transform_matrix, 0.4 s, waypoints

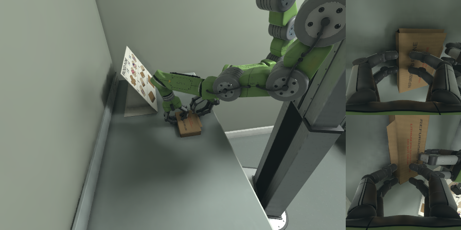R 375 -57 51, 60 18 -78, 74 23 63, 24, tips 18 -20 146, 18 20 146, -18 20 147, -18 -20 147. L 463 -17 21, -27 -9 -96, -91 -29 29, 20, tips 18 18 131, 18 -18 131, -18 -18 131, -18 18 131. Base. Camera 346 709 643, 15 -76 -63, -99 -15 -5
right matrix: -0.298 0.743 0.599 0.375 0.955 0.234 0.184 -0.057 -0.003 0.627 -0.779 0.051; gripper: 0.024; thumb: 0.018 -0.020 0.146; index: 0.018 0.020 0.146; middle: -0.018 0.020 0.147; ring: -0.018 -0.020 0.147
left matrix: 0.305 -0.912 -0.274 0.463 -0.952 -0.293 -0.085 -0.017 -0.003 0.287 -0.958 0.021; gripper: 0.020; thumb: 0.018 0.018 0.131; index: 0.018 -0.018 0.131; middle: -0.018 -0.018 0.131; ring: -0.018 0.018 0.131
base: 0.000 0.000 0.000

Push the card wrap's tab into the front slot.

right matrix: -0.298 0.722 0.624 0.375 0.954 0.225 0.195 -0.057 0.001 0.654 -0.757 0.037; middle: -0.018 0.020 0.146
left matrix: 0.305 -0.901 -0.307 0.462 -0.952 -0.291 -0.093 -0.017 -0.005 0.321 -0.947 0.019; gripper: 0.021; thumb: 0.018 0.019 0.132; middle: -0.018 -0.017 0.130; ring: -0.018 0.019 0.131
